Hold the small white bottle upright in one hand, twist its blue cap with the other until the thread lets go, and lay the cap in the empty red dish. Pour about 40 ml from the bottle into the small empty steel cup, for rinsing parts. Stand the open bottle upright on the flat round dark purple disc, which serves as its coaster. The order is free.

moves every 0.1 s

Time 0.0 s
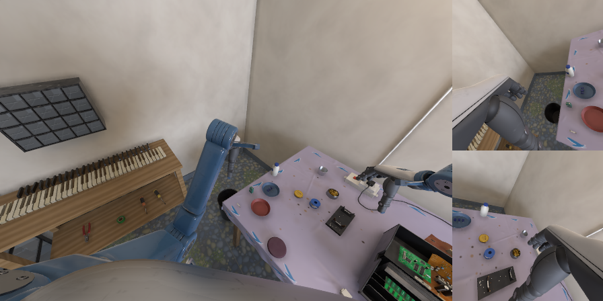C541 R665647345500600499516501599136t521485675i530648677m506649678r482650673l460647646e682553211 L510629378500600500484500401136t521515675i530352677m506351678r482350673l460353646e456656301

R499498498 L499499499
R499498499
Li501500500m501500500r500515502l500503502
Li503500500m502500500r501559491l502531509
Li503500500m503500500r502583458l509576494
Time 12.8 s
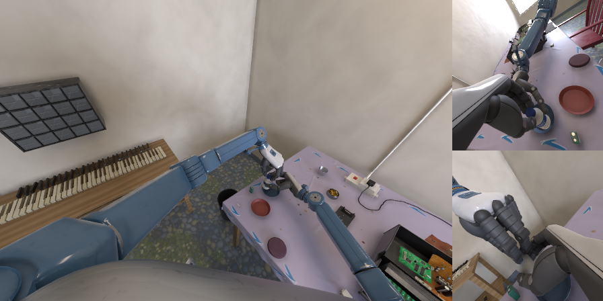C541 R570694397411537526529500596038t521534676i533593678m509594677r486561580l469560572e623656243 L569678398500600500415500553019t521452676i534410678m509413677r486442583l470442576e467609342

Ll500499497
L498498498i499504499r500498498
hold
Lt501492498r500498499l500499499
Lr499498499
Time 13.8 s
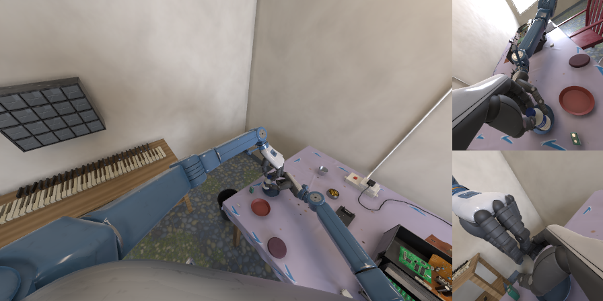C541 R570694397411537527529500596038t520534676i533593677m509594677r486561580l469560572e624656243 L569678398500600500415500553016t521450676i533411678m508416677r485439581l469441573e467608342

R498499500 L499497498500482499500r500499498
L498497498500472499500
L498497497500467499500e463516497
L499497498500466499500t509465485m500517492
Rm499479491 L500497498501466498500
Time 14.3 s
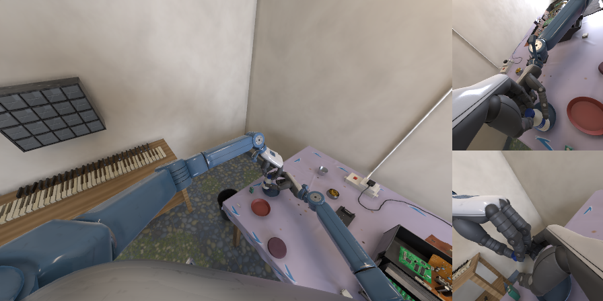C541 R570694397411537526528500596038t520535676i534594678m509595678r486561580l469560572e624656243 L569678398498600500401498516015t514450676i534414677m508414678r486439580l469441572e450614342

L500497499501466498500t515465486m499520491
L500497498501466499500
L500496499500465499500t519465486i497514495
L499497499501465499500
L500497498501465500500
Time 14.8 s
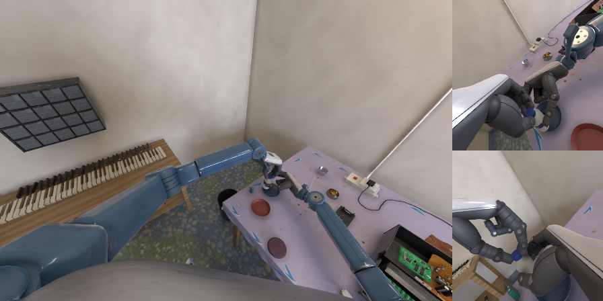C541 R570694397411537526528500596038t520535676i534593678m509595678r486561580l469560572e623656243 L569678398500600499413499451015t522451676i534411678m508416677r486439580l469441572e441621338

L501497497501464500500i497519493m499515493
L501497497501461500500e521515489
L501497498501458501500
L501497499501454502500t504464485m500513494
L501497499501450502500e552509486
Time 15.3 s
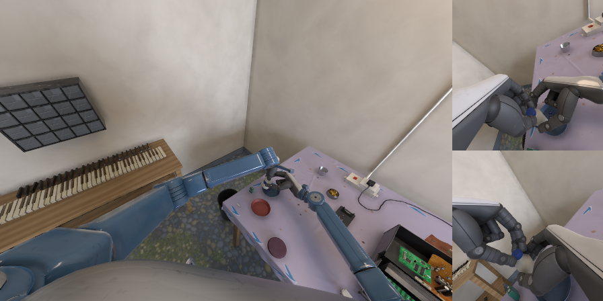C541 R570694397411537526528500596038t521535676i534593678m509595678r486561580l469560572e624656243 L569678398501600499466499406015t524451676i534411678m508418676r486439580l469441572e451629332

L501497499501450502500e557501489
L500497499500452502500e556484500
L500498499500457502500e549469510
L499497500500464503500e542462514
L498497500500477503500e530471510
